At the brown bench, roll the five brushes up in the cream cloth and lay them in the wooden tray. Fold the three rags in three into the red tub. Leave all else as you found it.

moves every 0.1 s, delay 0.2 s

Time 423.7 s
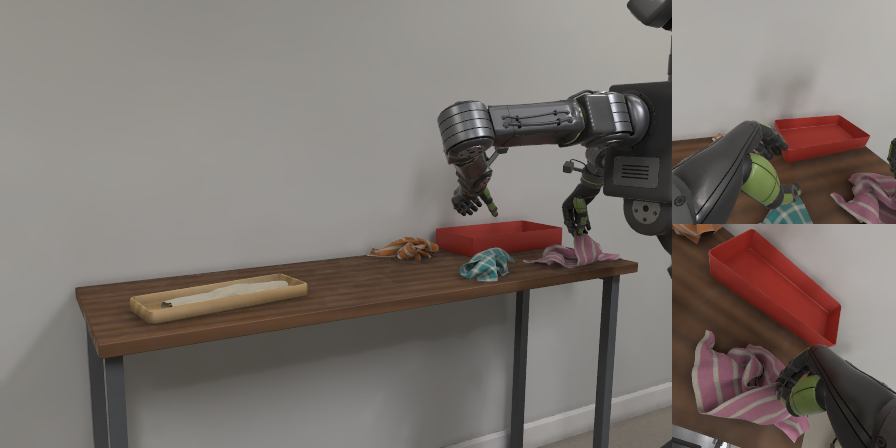C509 R674575678509597477465525590000t516545621i521556625m504554624r487552622l472553609e751542684 L604557652558569543544518412050t515486624i521420625m504420625r487420622l472418609e564505542

R500481501502499501500e498478512
R500478501503500501500e498476513
R501477501503500501500e497475512
R501476502503499501500e498474511
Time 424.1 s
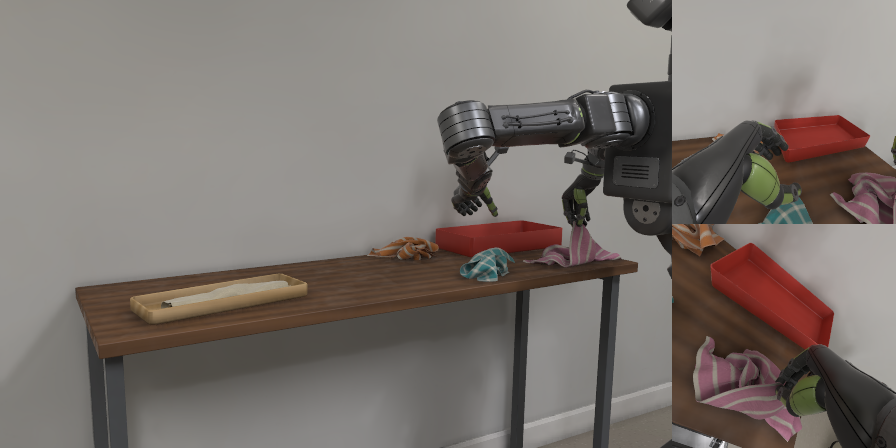C509 R673568679508598480463522590000t516545621i521556625m504554624r487552622l472553609e750533689 L604557652558569543544518412050t515486624i521420625m504420625r487420622l472418609e564505542

R500475502502499501500e498474510
R500474502502499501500e498473509
R500475502503499501500e499472508
R500475502503499502500e500472506
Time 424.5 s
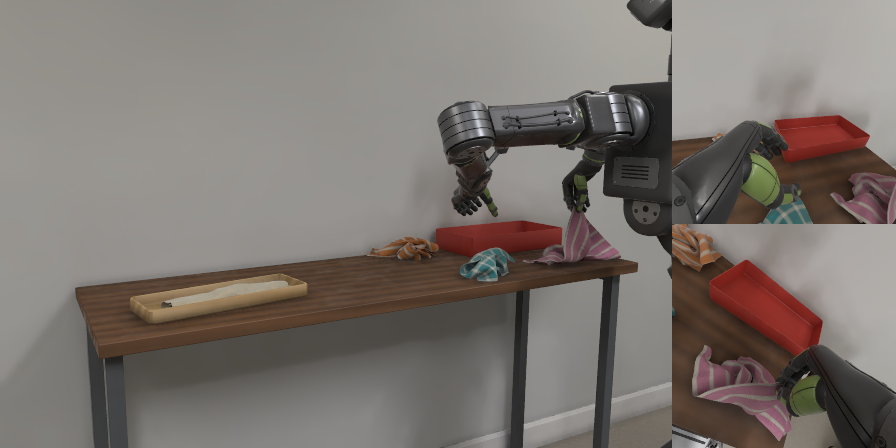C509 R673558680507598484462518591000t516545621i521556625m504554624r487552622l472553609e749522694 L604557652558569543544518412050t515486624i521420625m504420625r487420622l472418609e564505542

R500475501502499502500e501472505
R500475502502499501500e499471504
R500475503502499501500e499470502
R499475503e501472502
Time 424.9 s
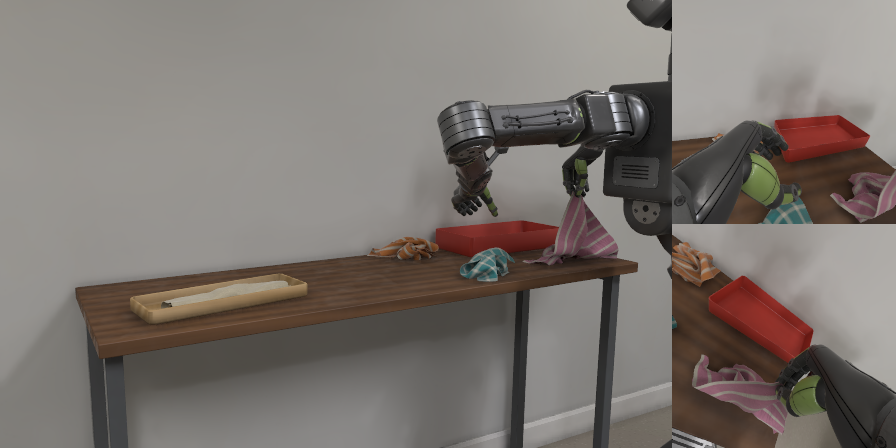C509 R672547681505599488460513591000t516545621i521556625m504554624r487552622l472553609e749509696 L604557652558569543544518412050t515486624i521420625m504420625r487420622l472418609e564505542

R499475503501500501500e500477501
R500476503502499501500e500477499
R500475503502499501500e503475499
R500475503e500478498
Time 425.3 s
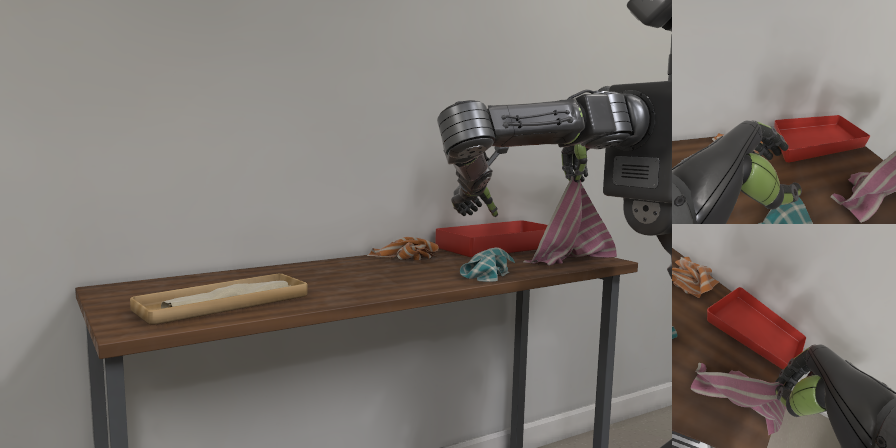C509 R671537682504599490459510591000t516545621i521556625m504554624r487552622l472553609e749498696 L604557652558569543544518412050t515486624i521420625m504420625r487420622l472418609e564505542

R499475504502499501500
R499475503
R500475503502499501500e500482497
R500475503e503478496
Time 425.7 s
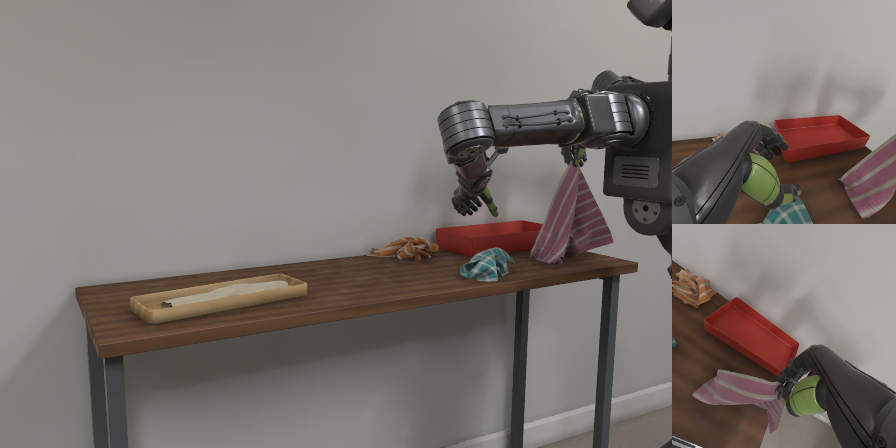C509 R671526684503600493458507590000t516545621i521556625m504554624r487552622l472553609e749491696 L604557652558569543544518412050t515486624i521420625m504420625r487420622l472418609e564505542

R500475503501500501500e502481496
R500476503502500501500e500486497
R499475504502499501500e499487497
R499475503501499501500
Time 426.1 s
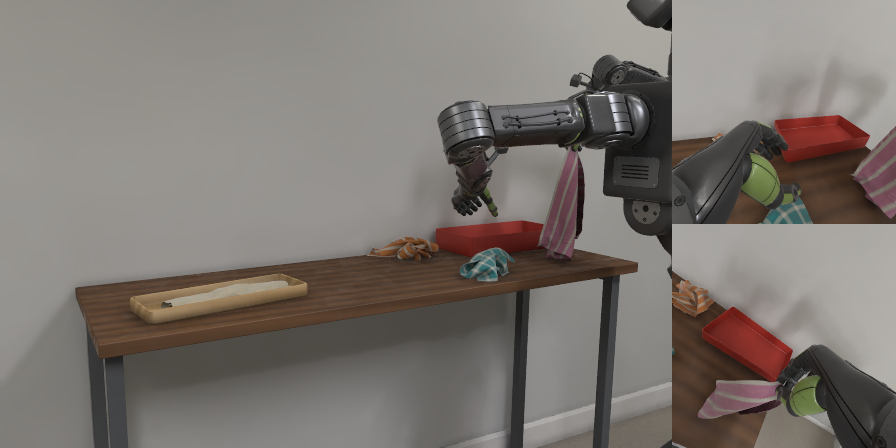C509 R670516685502600495457505590000t516545621i521556625m504554624r487552622l472553609e750482694 L604557652558569543544518412050t515486624i521420625m504420625r487420622l472418609e564505542

R499476503502499501500e501483495
R500478502e504481494
R501480502e502485495
R501483502501500501500e500492497
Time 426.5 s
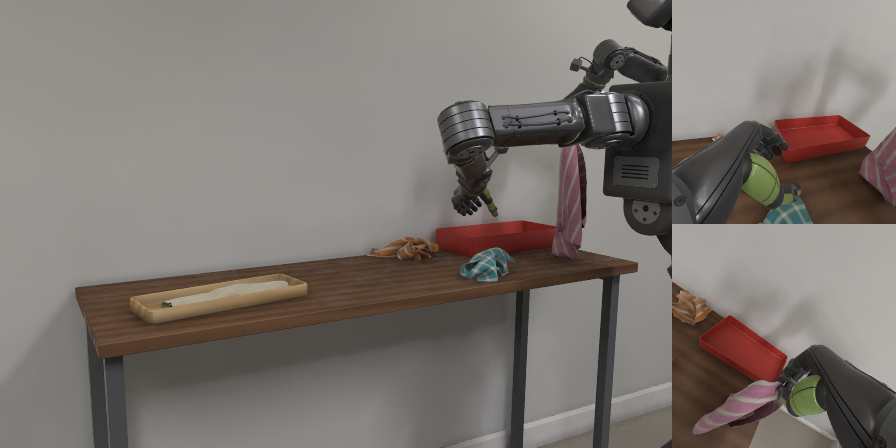C509 R669506687501600498456502590000t516545621i521556625m504554624r487552622l472553609e750475692 L604557652558569543544518412050t515486624i521420625m504420625r487420622l472418609e564505542

R500485502e499494498
R500488502501499501500
R501490501
R501492500
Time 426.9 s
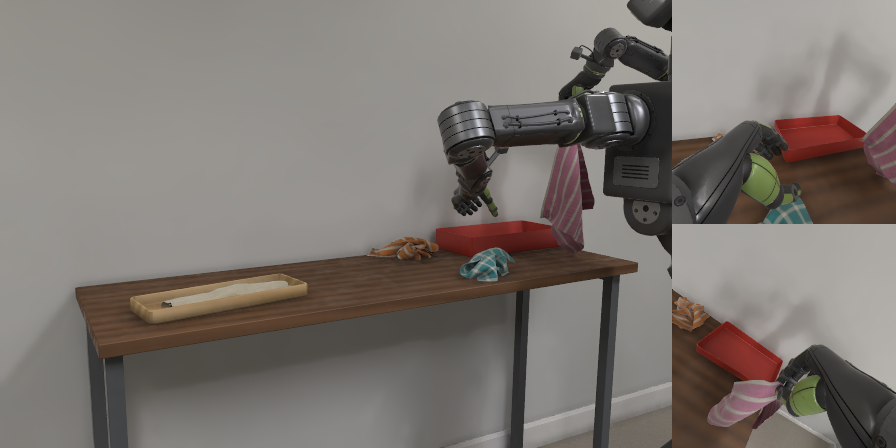C509 R669499688500600499456501590000t516545621i521556625m504554624r487552622l472553609e750472691 L604557652558569543544518412050t515486624i521420625m504420625r487420622l472418609e564505542

hold
hold
R502499500
hold
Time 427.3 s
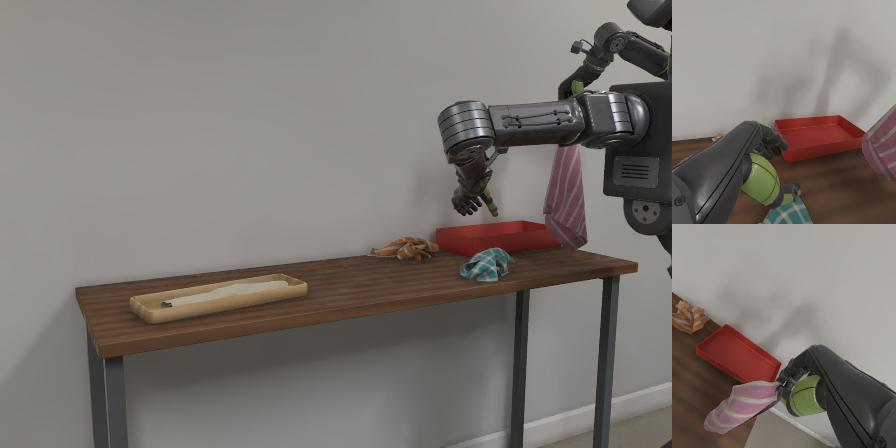C509 R668496688500600499455500589000t516545621i521556625m504554624r487552622l472553609e749472691 L604557652558569543544518412050t515486624i521420625m504420625r487420622l472418609e564505542

hold
hold
hold
hold
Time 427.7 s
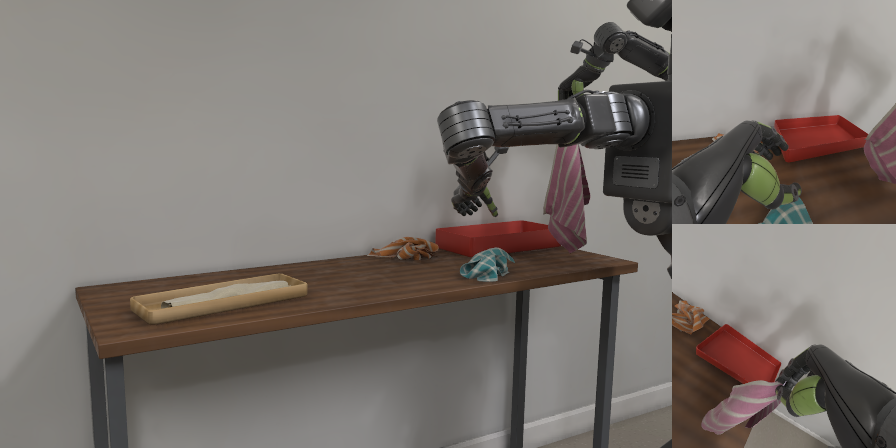C509 R668496689500600499455500589000t516545621i521556625m504554624r487552622l472553609e750472691 L604557652558569543544518412050t515486624i521420625m504420625r487420622l472418609e564505542

hold
hold
hold
hold
